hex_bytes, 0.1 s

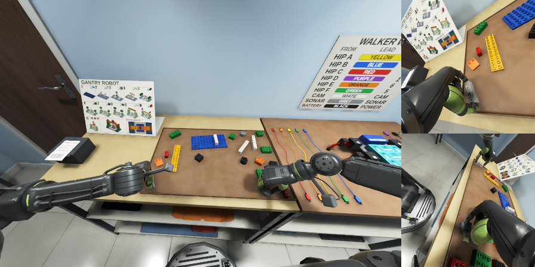R 257 522 231, -1 100 0, -98 -1 22, 15, tips 15 25 124, 15 66 125, 6 44 72, -10 40 63, -21 39 57. L -207 520 273, 0 100 0, 36 0 -93, 37, tips 15 -13 124, 16 -85 126, 6 -44 70, -9 -40 62, -21 -40 56. Base. Camera 547, 0 68 73, 100 0 0

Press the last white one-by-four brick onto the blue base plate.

800800800800800800FF880080E7F27FF7EF7FA8008007F48007FF7F48008008008847C37707FF80181CC5B7FF7EC7FA7FD80F7FA8008007E98018027ED80B7F97F1800800800
